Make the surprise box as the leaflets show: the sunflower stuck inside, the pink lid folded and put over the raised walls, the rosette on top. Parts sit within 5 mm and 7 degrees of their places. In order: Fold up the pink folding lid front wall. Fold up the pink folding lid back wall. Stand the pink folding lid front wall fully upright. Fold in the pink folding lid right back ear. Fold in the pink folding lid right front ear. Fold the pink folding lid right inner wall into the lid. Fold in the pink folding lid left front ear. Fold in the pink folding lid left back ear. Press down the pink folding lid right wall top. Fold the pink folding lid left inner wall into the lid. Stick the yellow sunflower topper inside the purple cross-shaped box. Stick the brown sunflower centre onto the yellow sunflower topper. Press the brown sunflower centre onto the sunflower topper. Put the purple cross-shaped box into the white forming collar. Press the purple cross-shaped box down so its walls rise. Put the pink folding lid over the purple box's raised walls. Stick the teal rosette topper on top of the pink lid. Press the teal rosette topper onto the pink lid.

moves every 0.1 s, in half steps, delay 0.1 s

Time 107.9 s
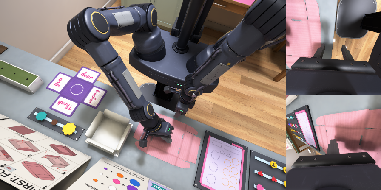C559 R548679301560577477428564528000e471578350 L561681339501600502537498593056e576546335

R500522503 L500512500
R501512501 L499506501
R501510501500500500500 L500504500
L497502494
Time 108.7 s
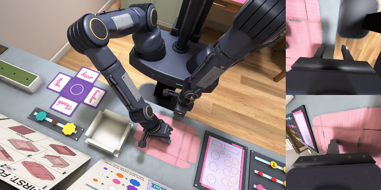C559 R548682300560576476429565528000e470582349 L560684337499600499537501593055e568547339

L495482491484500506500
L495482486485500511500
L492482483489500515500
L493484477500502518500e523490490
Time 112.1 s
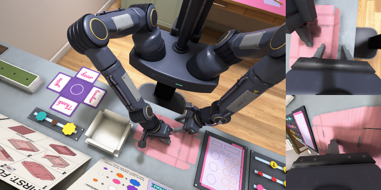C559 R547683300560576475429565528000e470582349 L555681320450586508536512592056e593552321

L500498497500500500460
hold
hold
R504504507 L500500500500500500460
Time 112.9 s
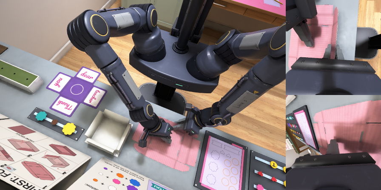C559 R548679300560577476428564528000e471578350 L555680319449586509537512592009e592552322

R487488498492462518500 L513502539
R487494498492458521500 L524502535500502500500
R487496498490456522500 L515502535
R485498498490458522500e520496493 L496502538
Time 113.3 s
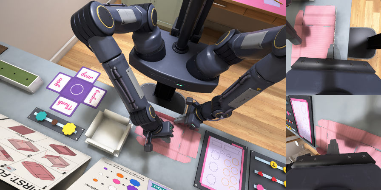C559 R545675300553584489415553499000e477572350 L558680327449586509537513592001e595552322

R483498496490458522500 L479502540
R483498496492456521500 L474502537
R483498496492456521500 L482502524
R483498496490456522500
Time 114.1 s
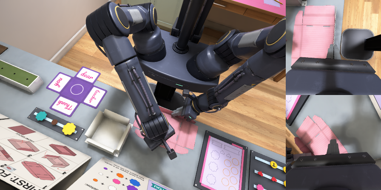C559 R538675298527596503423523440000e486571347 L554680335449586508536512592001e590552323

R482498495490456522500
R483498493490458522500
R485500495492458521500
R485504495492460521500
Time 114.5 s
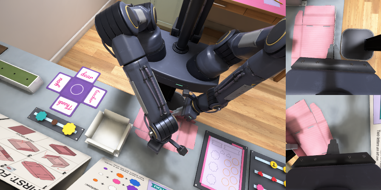C559 R534675296507600501448504414000e493569346 L554680335449586508536512592001e590552323

R489520497495476512500
R493536498498492504500
R494536500
R499528501
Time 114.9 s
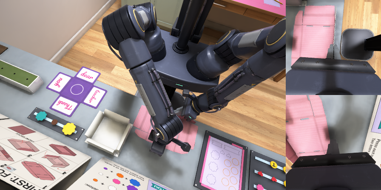C559 R532680294499600499462499407000e496572344 L554680335449586508536512592001e590552323

R500520503
R499514501
R499506501
hold
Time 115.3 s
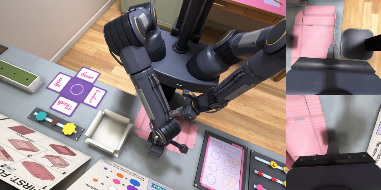C559 R532684294499600499462498408000e496574343 L554680335449586508536512592001e590552323

hold
hold
R508500503499496499500 L494502503500504500540
R515500505499494499500 L494502503500504500540
R515500505500496500500 L495502497504500499540
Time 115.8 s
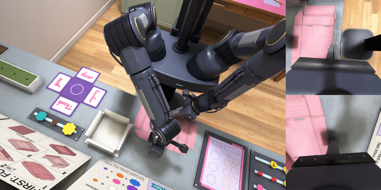C559 R533684295500600498464498407000e497574343 L554680335449586509536512592001e590552323

L495504491509498498540
R503500503 L491506481510498496540
L491508478512500495531
L494508481510500496500
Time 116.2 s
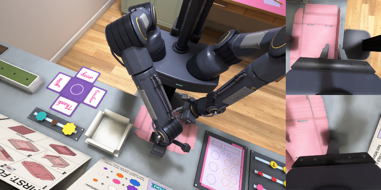C559 R534684295499600498464498407000e498574342 L553681331452586515535504594041e594553321

L496510490506500497500
R501500504 L497510497
L500510500
R501500507
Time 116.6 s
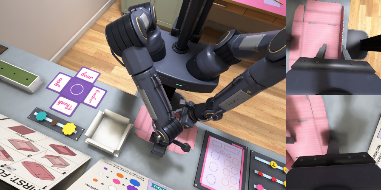C559 R534684295499600498464498407000e498574342 L552683329452586517535501594046e592555319

R502500509 L501506501501500499500
R504492510504500499500
R505484512510500496500
R505482514514500495500 L499508501
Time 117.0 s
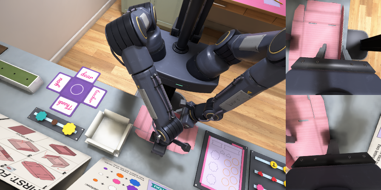C559 R534683295500600500464500407000e497574343 L553683329452586518535501593046e592555319

R508480517517500492500
R510480523516500485500
R513484529514500480500
R517488543509502474500
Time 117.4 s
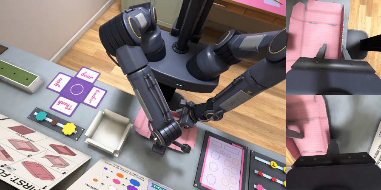C559 R535679297507599509464511407000e494575343 L553683329452586517535501594046e592555319

R521496554505504469500
R517504549500504470500
R512508537497504476500 L499506501
R510516529498504483500 L500502503
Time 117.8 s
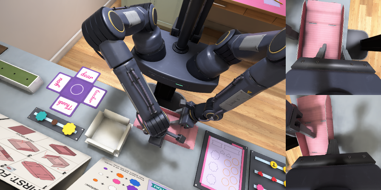C559 R539679307530595509465519408000e480575348 L553683329452586517535501594046e592555319

R507518520499502490500 L501496507497500500500
R504516513 L503490516491500502500
R502516509500500497500 L506486524488500505500
R501516507 L508490527488500505500
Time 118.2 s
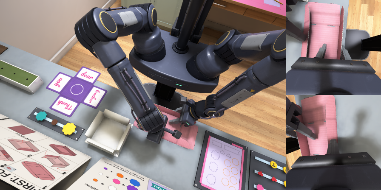C559 R540681309535593508465520409000e477576348 L553681332451586513535507593046e596554320

R501514507 L509496522488500505500e490498501
L506498513491500502500e494500500
hold
hold
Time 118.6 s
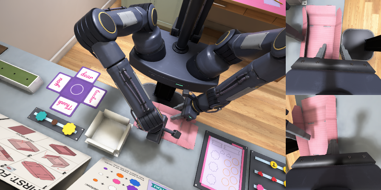C559 R540681309535593508465521409000e476577348 L554680335449586507535513593046e594553320

hold
hold
hold
hold
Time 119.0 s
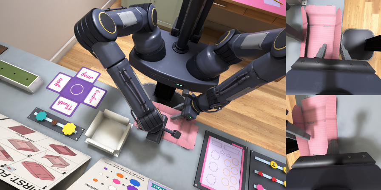C559 R540681309535593508465521409000e476577348 L554680335449586508535513593046e594553320

hold
hold
hold
hold
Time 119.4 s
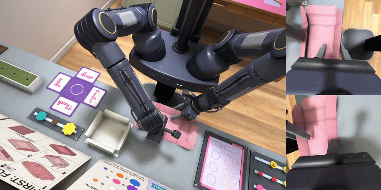C559 R540681309535593508465521409000e476577348 L554680335449586508535513593046e594553320

hold
hold
hold
hold
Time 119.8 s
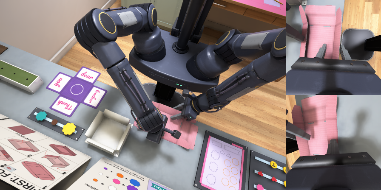C559 R540681309535593508465521409000e476577348 L554680335449586508535513593046e594553320

hold
hold
hold
hold
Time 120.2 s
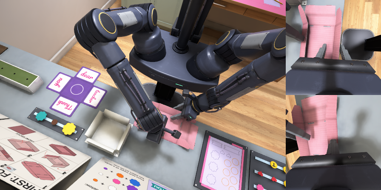C559 R540681309535593508465521409000e476577348 L554680335449586508535513593046e594553320

hold
hold
hold
hold
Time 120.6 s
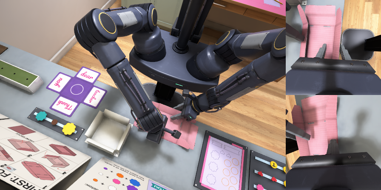C559 R540681309535593508465521409000e476577348 L554680335449586508535513593046e594553320

hold
hold
hold
hold
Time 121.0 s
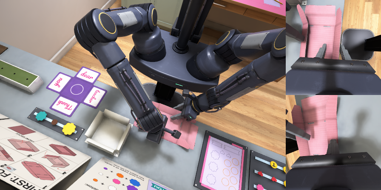C559 R540681309535593508465521409000e476577348 L554680335449586508535513593046e594553320

hold
hold
hold
hold
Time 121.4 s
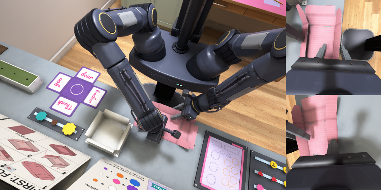C559 R540681309535593508465521409000e476577348 L554680335449586508535513593046e594553320

hold
hold
hold
hold
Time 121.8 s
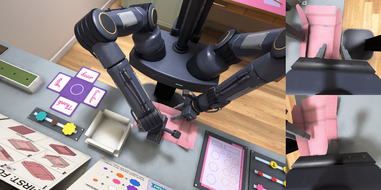C559 R540681309535593508465521409000e476577348 L554680335449586508535513593046e594553320

L500500503500500500460
L500500503500500500460
L500498500500500500460
L500498500500500500460
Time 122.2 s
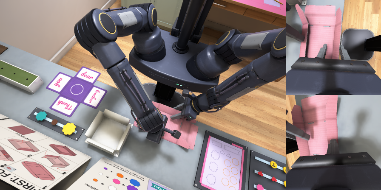C559 R540681309535593508465521409000e476577348 L554680335449586508535512593028e595553320

L500500500500500500472
hold
hold
hold
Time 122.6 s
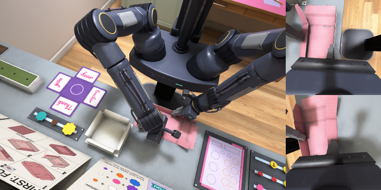C559 R540681309535593508465521409000e476577348 L554680335449586508535512593001e595553320

R499504501499500501500
R496492496498500504500e500498500
R491480484497500505500 L501500501500498500500
R485480471497506505500
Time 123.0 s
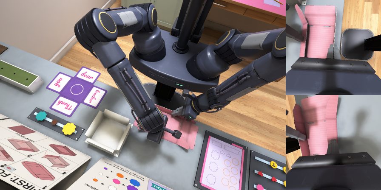C559 R539679308533594507465519408000e477576348 L554680335449586508535512593001e595553320

R478490466497514505500 L500500503
R463502480498524504500
R452508495500530506500
R452508506501532513500
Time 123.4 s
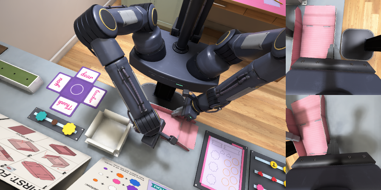C559 R531679303530595501450517415000e476574350 L554680335449586508535512593001e594553320

R460506509502530517500
R464506511500526518500 L501500501
R463506512502526520500
R463506512502526520500
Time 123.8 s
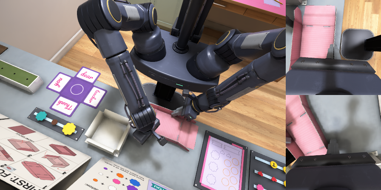C559 R523681305516599497431510428000e482567351 L554680335449586508535512593001e594553320

R464506519502528517500
R474502534502528509500
R486500547503526500500
R506498554500526494500
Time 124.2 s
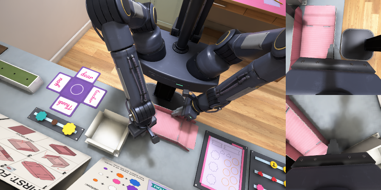C559 R517682310508600497418505443000e486562353 L554680335449586508535512593001e594553320

R524498551499526490500
R536498543499526487500
R546500531499526484500
R560502508499526484500
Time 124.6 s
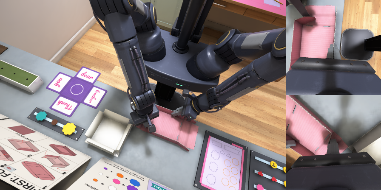C559 R523682320516599494409512460000e487557356 L554680335449586508535512593001e595553320

R566502484499528484500
R555500459502526487500
R538498453505522493500
R519498470503512497500
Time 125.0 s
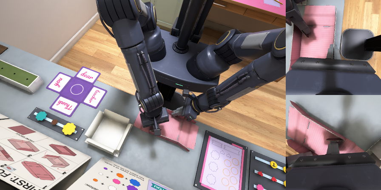C559 R536682313524597491404522481000e493560352 L554680335449586508535512593001e594553320

R506486492501508499500
R499452501503520497500
R499430517506528497500
R503456557506518497500
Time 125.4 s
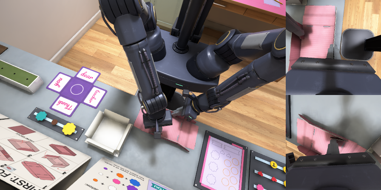C559 R536673313524597490403524496000e493554357 L554680335449586508535512593001e594553320

R505490595501508499500
R505502611500506500500
R507500612501504499500
R507500612501504499500
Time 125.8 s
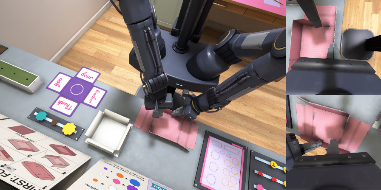C559 R538672336524596490403525501000e497546365 L555680335449586508535512593001e594553320

R500512599503508500500
R485542564507520499500
R469560522509528498500
R458540489506522497500
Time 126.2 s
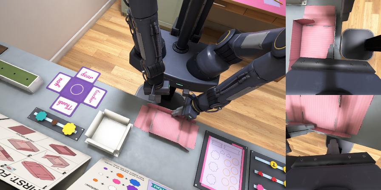C559 R535680349524597491404525516000e502548362 L555680335449586508535512593001e594553320

R458510471503514497500
R468498461501510499500
R485498457503508500500
R508498452503508500500
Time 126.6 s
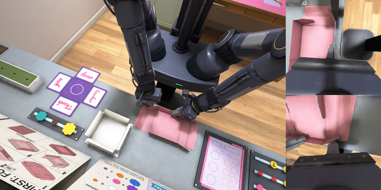C559 R528681341524597491407526524000e493550361 L554680335449586507535512593001e594553320

R524500452501508499500
R536500462501508499500
R547498477501510499500
R555498502500510500500
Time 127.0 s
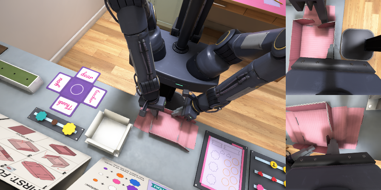C559 R535681333525597491409526531000e499552358 L554680335449586507535512593001e594553320

R552498516500508500500
R530500513
R508488506501500501500
R497450503504500510500
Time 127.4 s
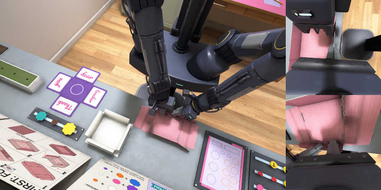C559 R542681335524597491410525534000e507551358 L555680335449586508535512593001e594553320

R484428503508500517500e514444563
R454454509508500517500
R423490510506500516500
R412506512506500516500
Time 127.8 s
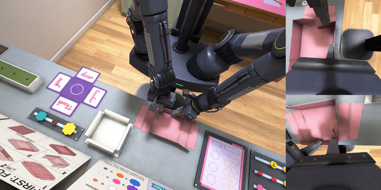C559 R533671336511599496407512536000e507543368 L555680335449586508535512593001e595553320

R412512512506500516500
R419522511506500516500
R420530510506500516500
R420532510505500514500
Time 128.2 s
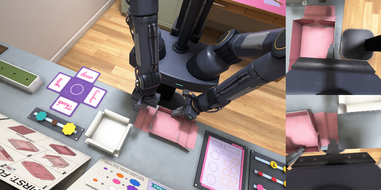C559 R517675338501600500407501536000e505544367 L555680335449586508535512593001e595553320

R429530510504500513500
R460516506
hold
hold
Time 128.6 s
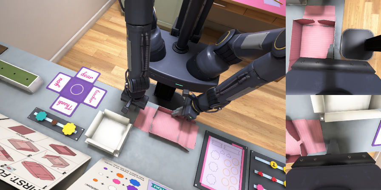C559 R505680339494600502407494536000e504547363 L554680335449586508535512593001e595553320

hold
R500500503
R500500503500500500535
R503508500500498503500
R506520497
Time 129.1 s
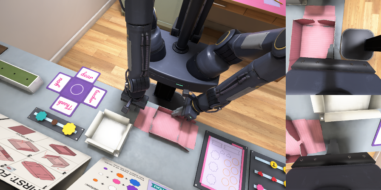C559 R505681339493600502407493535008e505548362 L554680335449586508535512593001e595553320

R506522497
R503518500
hold
R501504501
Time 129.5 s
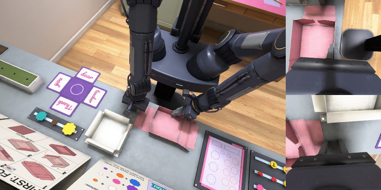C559 R506684338493600502407493535035e507550359 L555680335449586508535512593001e595553320

R506504500
R509504498499500499500
R511500498496500493500
R511494498495500488500
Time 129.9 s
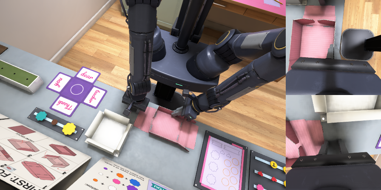C559 R507684338495600501406495535034e505550359 L555680335449586508535512593001e595553320

R510488499494500481500
R511484498490500474500
R514484498488498468500
R516486497486498467500
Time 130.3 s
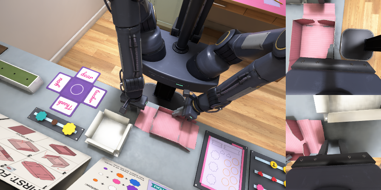C559 R508681337512599495407513535034e488550364 L555680335449586508534512593001e595553320

R522492494490500471500
R529500493491500478500
R536506489
R533510489500500500500
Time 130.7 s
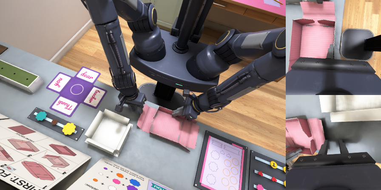C559 R513681336527596489410529534035e476554366 L555680335450586508534512593001e595553320

R527502492497500494500 L497500503503502500500
R520492495493498480500 L497500503507502499500
R519486497489498470500 L496500504509502498500
R522484494488500468500 L496500501509500498500
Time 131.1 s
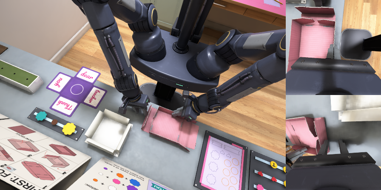C559 R517680334538591486414541531035e466559368 L555680335451586511535508593001e599553320

R530486492488500468500 L496500501511500498500
R537490488489500470500 L497500500511502498500
R540492485490500471500 Le509506495
R540494485493500477500 L497500500503500500500
